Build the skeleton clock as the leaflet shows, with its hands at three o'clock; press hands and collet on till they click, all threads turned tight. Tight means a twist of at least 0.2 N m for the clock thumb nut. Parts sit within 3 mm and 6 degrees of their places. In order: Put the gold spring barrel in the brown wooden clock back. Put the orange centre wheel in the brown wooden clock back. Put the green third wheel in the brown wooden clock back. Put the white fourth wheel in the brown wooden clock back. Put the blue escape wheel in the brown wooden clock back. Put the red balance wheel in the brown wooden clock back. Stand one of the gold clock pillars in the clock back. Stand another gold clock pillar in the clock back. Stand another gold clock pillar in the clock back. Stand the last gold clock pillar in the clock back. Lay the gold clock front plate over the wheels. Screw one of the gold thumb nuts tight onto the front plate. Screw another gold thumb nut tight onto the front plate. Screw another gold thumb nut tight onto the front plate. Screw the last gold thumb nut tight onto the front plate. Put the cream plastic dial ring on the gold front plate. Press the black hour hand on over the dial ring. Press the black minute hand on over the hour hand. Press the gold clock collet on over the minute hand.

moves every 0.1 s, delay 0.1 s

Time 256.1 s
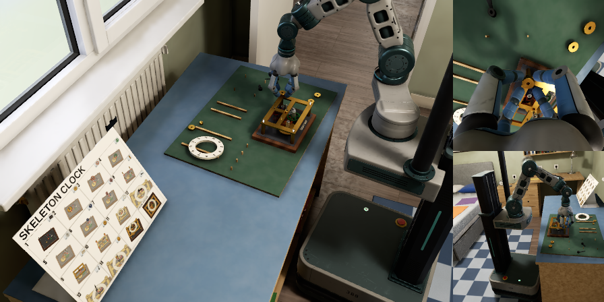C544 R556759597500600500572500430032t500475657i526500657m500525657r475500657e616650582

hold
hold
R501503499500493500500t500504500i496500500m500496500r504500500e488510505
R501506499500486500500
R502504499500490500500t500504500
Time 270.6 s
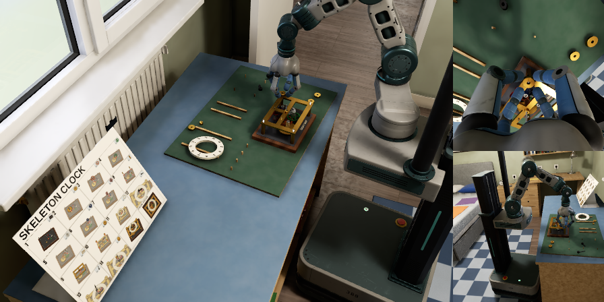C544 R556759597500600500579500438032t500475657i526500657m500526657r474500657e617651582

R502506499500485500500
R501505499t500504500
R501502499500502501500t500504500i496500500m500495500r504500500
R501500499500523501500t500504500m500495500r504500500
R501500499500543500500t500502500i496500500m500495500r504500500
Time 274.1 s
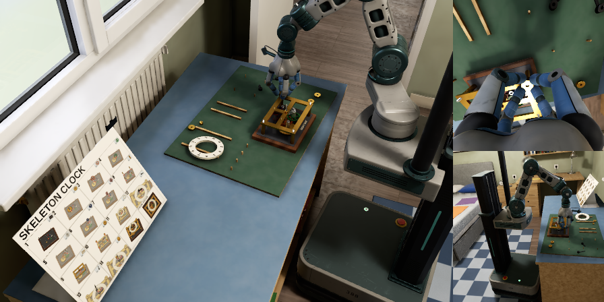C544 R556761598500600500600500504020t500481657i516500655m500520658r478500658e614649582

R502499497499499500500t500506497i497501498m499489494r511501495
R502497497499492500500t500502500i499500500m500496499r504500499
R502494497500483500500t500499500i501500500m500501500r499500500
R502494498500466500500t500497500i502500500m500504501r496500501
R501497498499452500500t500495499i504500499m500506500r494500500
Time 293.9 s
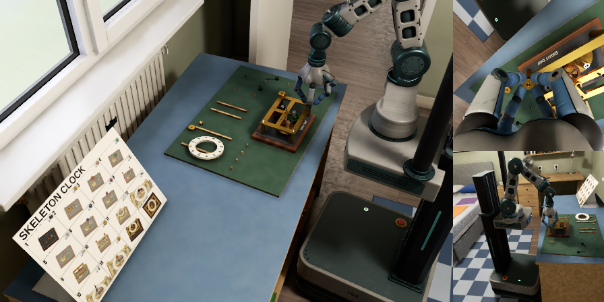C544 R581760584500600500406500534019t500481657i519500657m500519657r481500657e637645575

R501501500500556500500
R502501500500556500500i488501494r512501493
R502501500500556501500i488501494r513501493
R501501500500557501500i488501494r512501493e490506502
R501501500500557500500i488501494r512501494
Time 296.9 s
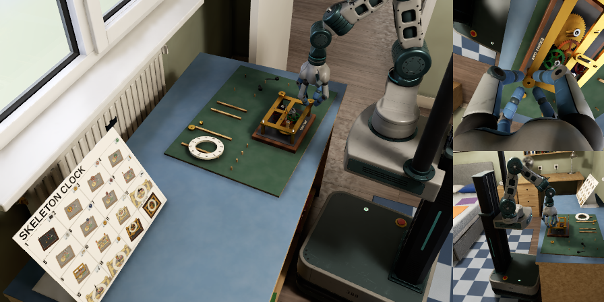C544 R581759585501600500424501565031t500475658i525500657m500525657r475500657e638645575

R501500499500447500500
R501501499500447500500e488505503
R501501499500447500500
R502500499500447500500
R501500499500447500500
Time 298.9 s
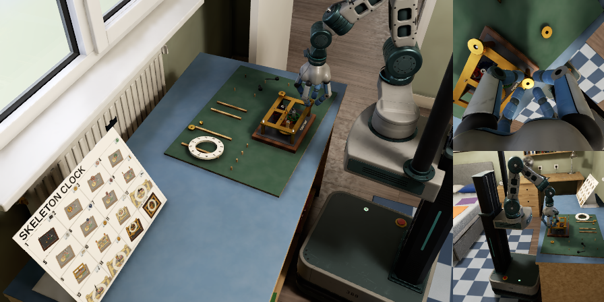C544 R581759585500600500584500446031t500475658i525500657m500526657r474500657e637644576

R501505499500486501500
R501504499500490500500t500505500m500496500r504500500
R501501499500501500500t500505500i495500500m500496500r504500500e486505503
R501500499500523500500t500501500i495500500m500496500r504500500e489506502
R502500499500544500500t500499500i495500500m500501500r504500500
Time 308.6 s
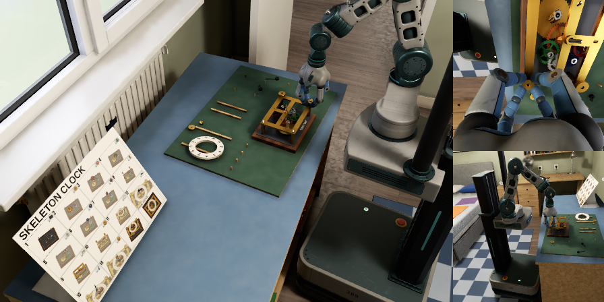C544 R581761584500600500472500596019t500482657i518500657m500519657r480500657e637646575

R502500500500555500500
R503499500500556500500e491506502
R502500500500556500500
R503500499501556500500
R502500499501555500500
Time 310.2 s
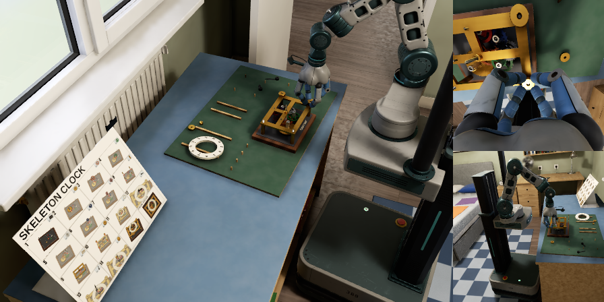C544 R581760585500600500597500525021t500480657i519500658m500520657r479500657e638647574

R501500499500448500500m500503500r496500500e488505504
R501501499500447500500i503500500r498500500
R502500499500447500500t500498500i503500500m500501500
R501501499500447500500
R500501499500448500500m500502500
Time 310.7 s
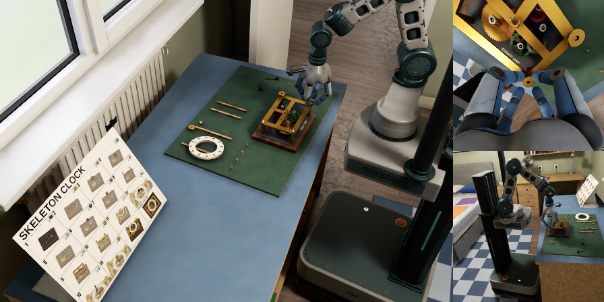C544 R581759584500600500548500588028t500476657i523500658m500524657r475500657e639646574

R501500499500448500500r499500500
R501500499500447500500
R501500499500447500500
R501501499500447500500
R501501500500447500500
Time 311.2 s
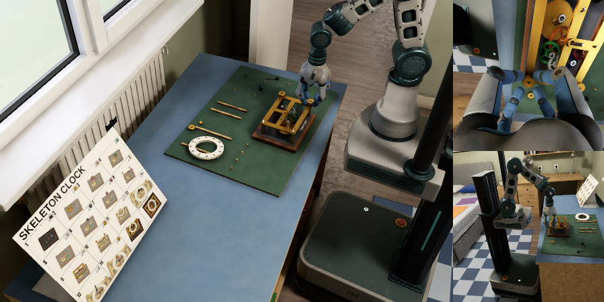C544 R581759584500600500446500584031t500475657i525500658m500525657r475500657e638645575

R501500499500447500500e488505503
R502500499500447500500
R502500499500447500500
R501501499500448500500
R501501499500448500500
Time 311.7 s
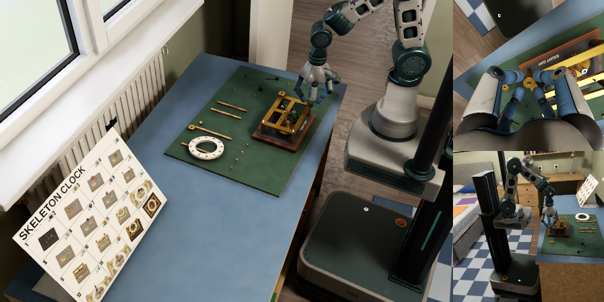C544 R581759585500600500400500503031t500475657i525500658m500525657r474500657e638645575

R501500499500447500500
R501500499500447500500
R501501499501447500500
R501501499501447500500
R501500499500447500500
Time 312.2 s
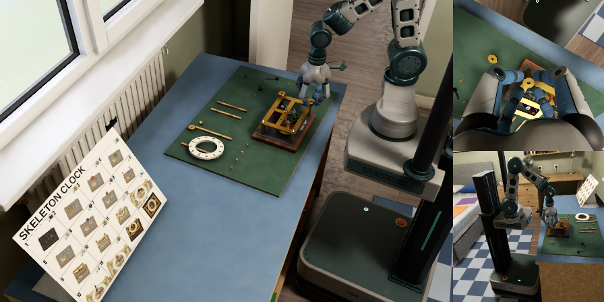C544 R581759585500600500441500419031t500475657i525500658m500525657r474500657e637644576

R501500499500448500500
R502500499500447500500
R502501499500447500500e489505502
R502501499500447500500
R502500499500448501500
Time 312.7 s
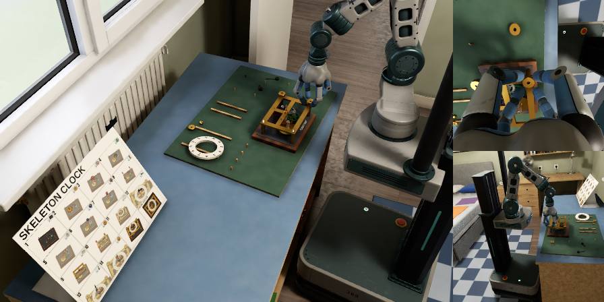C544 R581759585500600500533500406031t500475657i525500658m500525657r474500657e637644576

R500500499500451501500
R501500499500469500500
R502501499500488500500
R501501499
hold
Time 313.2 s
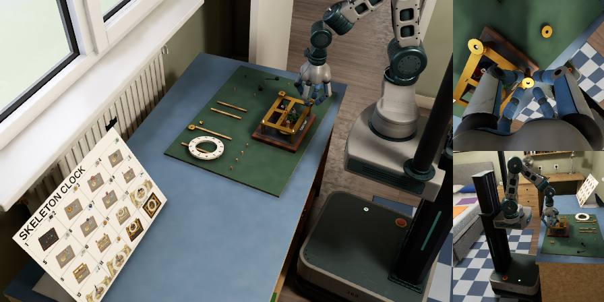C544 R581759585500600500584500446031t500475657i525500658m500525657r474500657e637644576

R501501499501499500500t500505500i494500499m500496500r505500500
R501503499501492500500
R501505499500486500500i495500500
R501504499t500505500i496500500m500496500r505500500
R501502499500502500500t500500501i496500500m500496500r502500500
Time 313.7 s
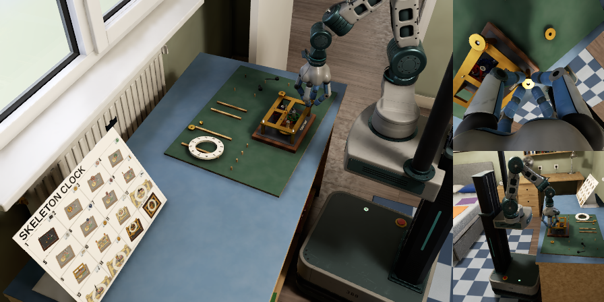C544 R581760585500600500590500456024t500479657i520500657m500522657r478500657e636644576

R502501499500524500500t500499500i501500500m500496500r499500500
R502501499500544500500t500503498i496500498m500498499r504500498
R501501499500553501500t500507497i492500496m500495497r509500496
R501501499501555500500t500510496i487500494m500491495r514500494
R501500499500556500500m500490495
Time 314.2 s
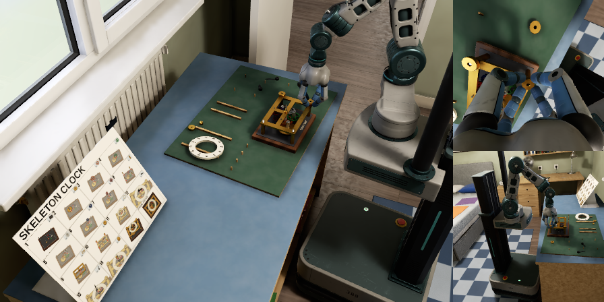C544 R581761585500600500557500418021t500480657i519500657m500520657r479500657e636644576

R501500499500556500500m500490495e488506503
R501500499500556500500
R501500499500556500500
R501500500500555500500
R501500500500555500500
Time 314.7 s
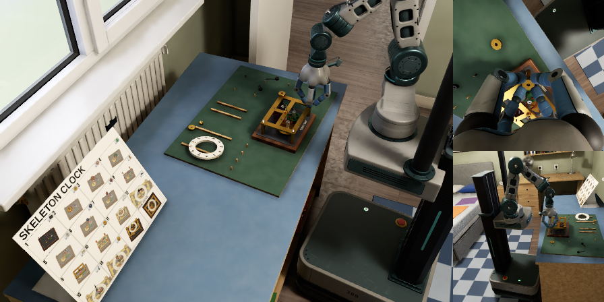C544 R581761584500600500460500408019t500481657i518500657m500519657r480500657e636645576

R501500500500556500500
R501500500500556500500e489505503
R501500500500556500500
R501500500500556500500
R501500500500556500500
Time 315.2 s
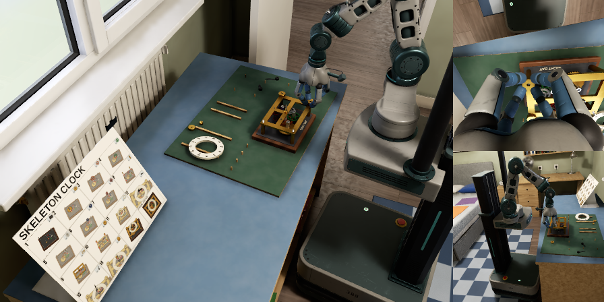C544 R581761584500600500401500486019t500481657i518500657m500519657r480500657e636645576

R501500500500555500500
R502500500500555500500e490506503
R502500500501556500500
R502499500501556500500
R502500500500556500500
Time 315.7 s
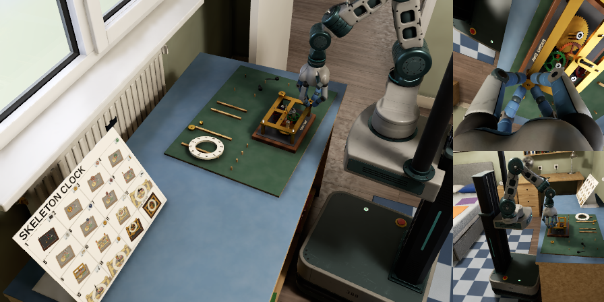C544 R581761584500600500436500577019t500481657i519500657m500519657r481500657e637646575

R502500500500556501500
R502500500500556500500
R502500500500555500500e491507502
R502499500500555500500
R502499499501556500500
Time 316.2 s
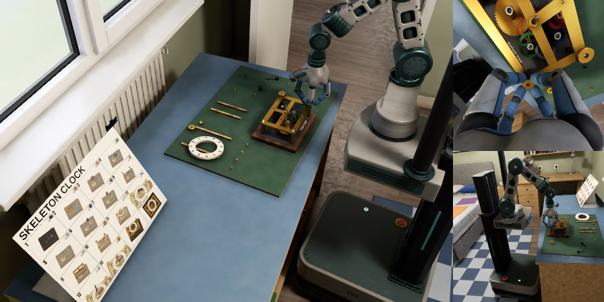C544 R581761584501600499532500595019t500481657i518500657m500519656r480500657e637646575

R502500499500556500500
R502499499500556500500i488499494r512499494
R502499499500552500500i488499494r512499494
R502500499501533500500i488499494r512499494
Ri489499495r512499494
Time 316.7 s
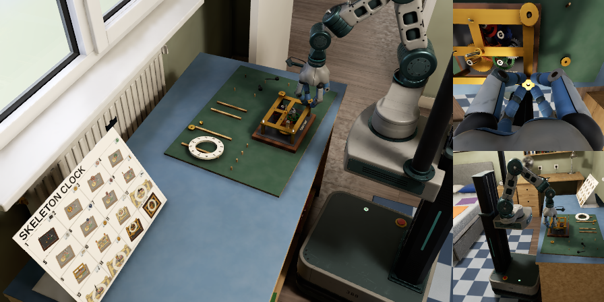C544 R581761585500600499597500524019t500481657i518500657m500519656r480500657e638647575

Ri489498495r512498494
Ri489498494m500491496r512498494
R502499499500499500500t500506497i491499496m500493497r509499496
R502496499500492500500t500502499i497500499m500498499r503500499
R502494499500482500500t500499500i501500500m500501500r499500500
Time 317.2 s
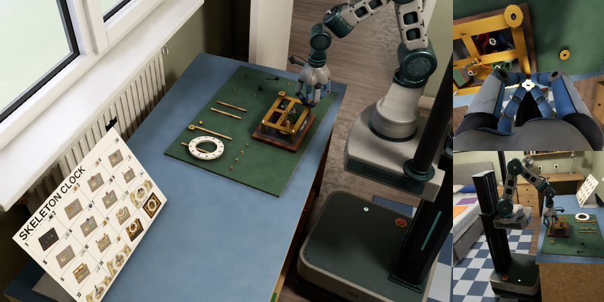C544 R581761585500600500599500515020t500481657i519500657m500519657r480500657e638647574

R501494499500466500500t500497500i503500500m500503500r497500500
R501498499500452500500t500495500i505500500m500505500r495500500e489504504
R501501499500445500500t500495500i505500500m500503500
R502501499500443500500i504500500m500503501r497500500
R501500499500443500500
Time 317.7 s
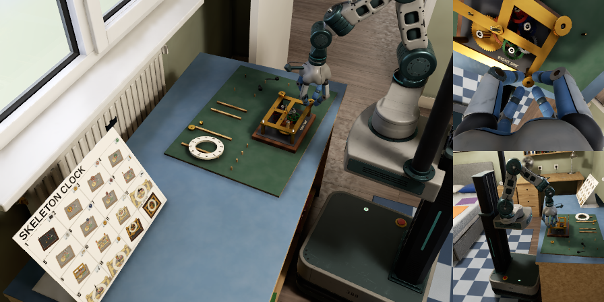C544 R581759584500600500561500579029t500476658i523500657m500523657r476500658e639646574

R501500500500444500500m500502501
R502501499500444500500i501500500
R501501499500444500500
R501500499500444500500
R501500499500444500500
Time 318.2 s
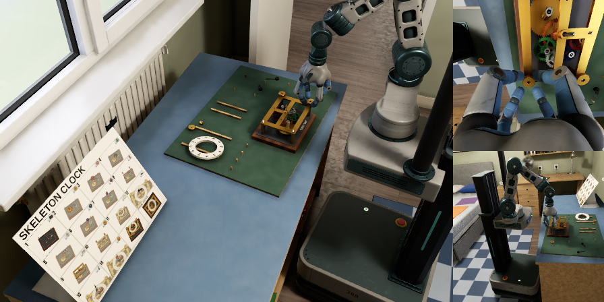C544 R581759584500600500463500593031t500475657i525500657m500525658r475500658e638645575

R501501499500443500500e487505503
R501501499500443500500
R502500499501444500500
R501501499501444500500
R501501499500444500500
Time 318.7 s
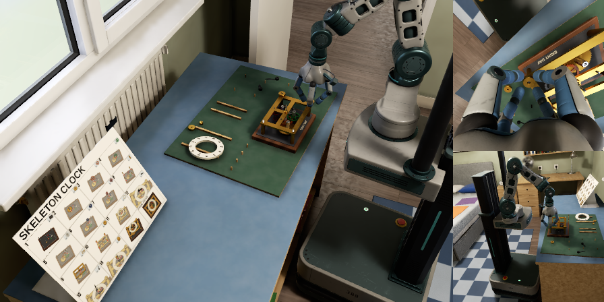C544 R581759585500600500401500516031t500475657i525500657m500525658r475500658e638645575

R501500499500444500500
R501500500500444500500
R501500499500443500500
R501501499501443500500
R501501499501444500500
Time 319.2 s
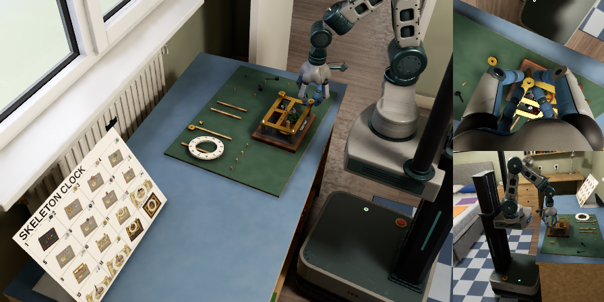C544 R581759585500600500436500423031t500475657i525500657m500525658r475500658e637644576

R501500499500444500500
R502500499500444500500e488505503
R502500499500444500500
R502500499500444500500
R500501499500443500500
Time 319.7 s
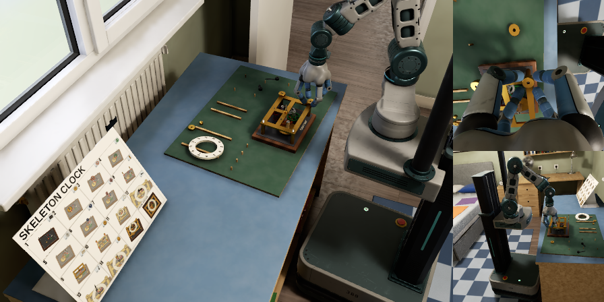C544 R581759585500600500533500406031t500475657i525500657m500525658r475500658e637644576

R501501499500447501500
R501500499500467501500
R502500499501488500500
hold
R501501499500500500500
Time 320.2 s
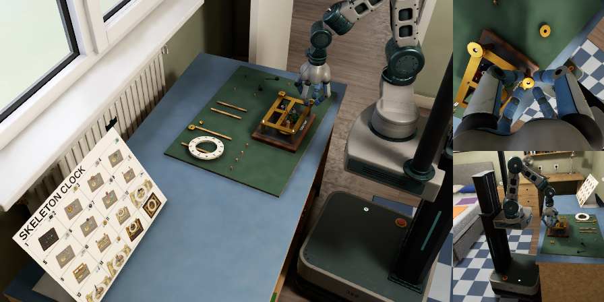C544 R581759585500600500581500442031t500475657i525500657m500525658r475500658e637644576

hold
R501500499
R502500499500499500500t500505500i495500500m500495500r505500500
R502504499500492500500
R501507499500487500500t500505500i495500500m500495500r505500500
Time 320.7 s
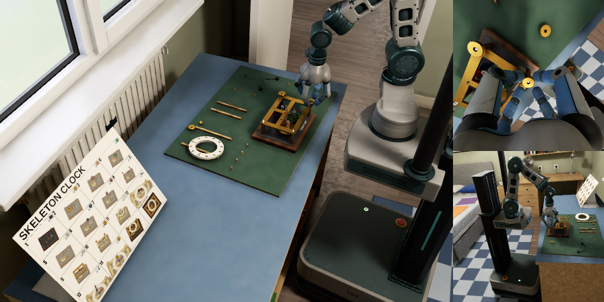C544 R581759585500600500582500443027t500477658i524500657m500523658r477500658e637644576

R501505499500491500500t500505500i495500500m500495500r505500500
R501502499500501500500t500501500i495500500m500495500r501500500
R502501499501523500500t500501500i499500500m500499500r501500500
R501501499501543500500t500506497i492500496m500491496r509500496
R501501499500553501500t500512494i485500492m500484491r518500491e490507502
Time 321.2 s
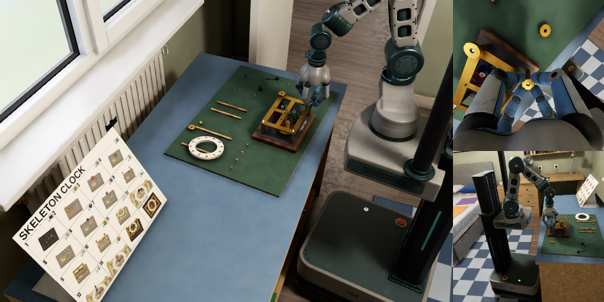C544 R581761585500600500576500434021t500480658i519500658m500520658r479500658e636644576

R501501499500555501500t500515492i480500488m500478487r523500487
R501500499500555500500
R501500499500555499500
R501500500500555500500
R501500500500555501500
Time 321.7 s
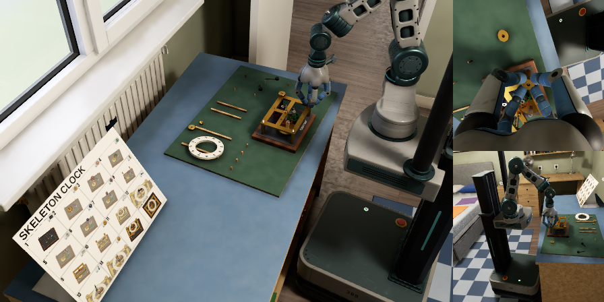C544 R581761584500600500486500401018t500482657i518500657m500518657r481500657e636645576

R501499500500555500500
R501499500500556500500
R501500500500556500500
R501499500500555500500
R501499500500555500500e489505503
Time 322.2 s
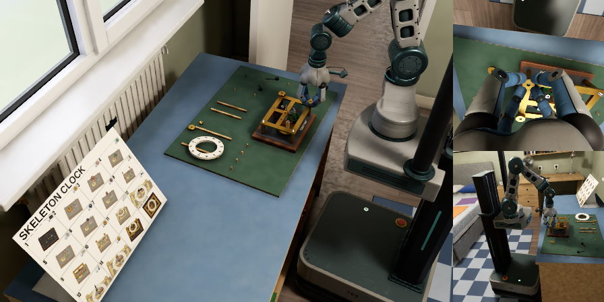C544 R581761584500600500408500460018t500482657i518500657m500518657r481500657e636645576

R501499500500555500500
R502499500500555500500
R501500500500555500500
R502499500500555500500
R502499500500555500500e490506503
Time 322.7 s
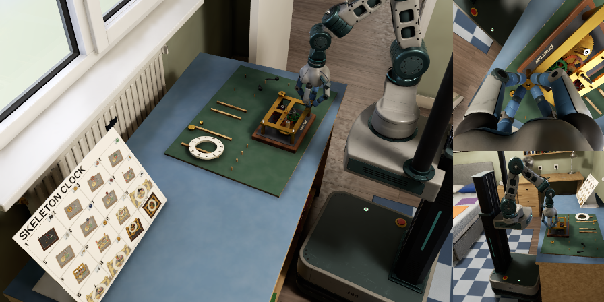C544 R581761584500600500417500556018t500482657i518500657m500518657r481500657e636645576

R502499500500556500500
R502499500500556500500
R502499500500555500500
R502499500500555500500
R502499499500555500500e491506502
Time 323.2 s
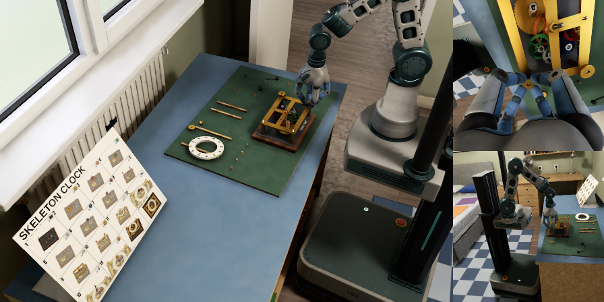C544 R581761584500600500503500600018t500481657i518500657m500518657r481500657e637646575

R502499499500555500500
R502499499501556500500t500511495i484500492m499482491r518500491
R502499499501556500500t500512493i482500490m499480489r520500489
R502499499500556500500t500513494i481500490
R502499499500552501500t500514493
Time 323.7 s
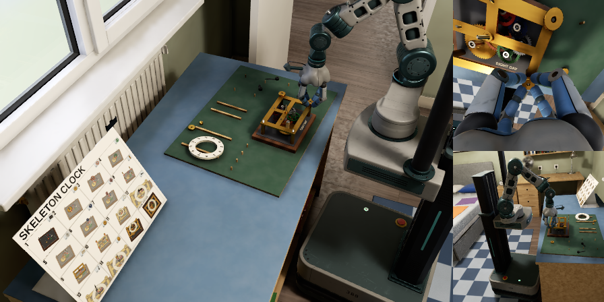C544 R581761584500600500586500551018t500481657i519500657m500518657r481500657e637647575

R501499500500533500500
R501499499500514500500
hold
hold
hold
hold
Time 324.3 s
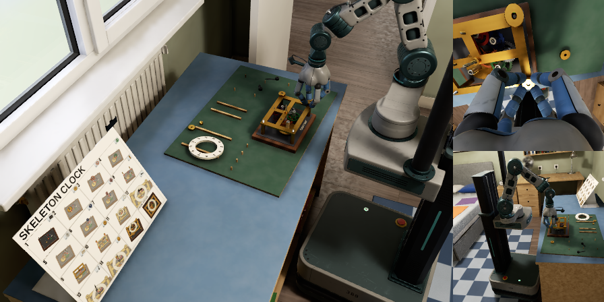C544 R581761584500600500599500515019t500481657i519500657m500519657r481500657e637647575

hold
R501498500
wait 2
R501494499501501500500t500507497i490500495m500489495r511500495
R501490499501496500500t500499500i501500500m500499500r501500500
R501491500500477501500t500498500i502500500m500502500r498500500
R501495500499457501500t500495500i505500500m500504500r496500500e492504504
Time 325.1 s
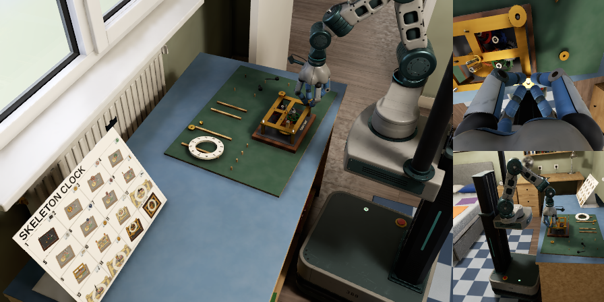C544 R581758585500600500598500522017t500481657i518500656m500518657r482500657e638646574

R502501499500446500500t500493500i508500500m500509500r492500500
R502501498500444500500i506500500r493500500
R501501499500444500500
R501501499500443500500t500498501i502500501
R502500499500443500500
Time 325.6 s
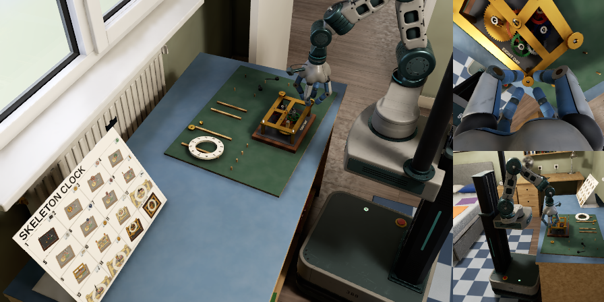C544 R581758585500600500536501593033t500474657i526500657m500526657r473500657e639646575

R502500499500443500500
R501501499500444500500
R501500499501448500500
R501496499501466500500
R501492499500486500500
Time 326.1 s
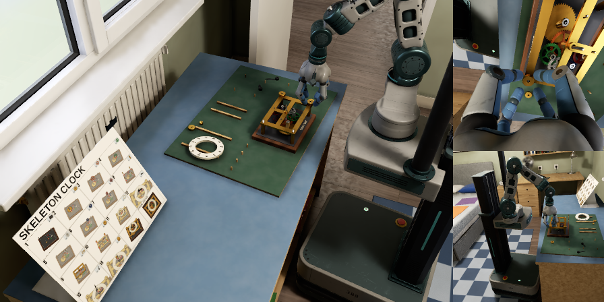C544 R581758585500600500442500581035t500473658i527500658m500527657r473500657e638645575

R501490500500492500500
R501489501500489500500
R502490505500485499500
R503492510500482500500
R503498513500480500500
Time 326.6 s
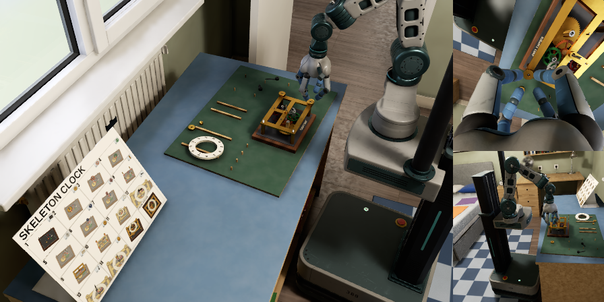C544 R581752586500600500425500566035t500473658i527500658m500527657r473500657e642644575

R503503514500481500500
R503506514501481500500
R503507515501481500500e483508508
R504507514500480500500
R504507514500480500500
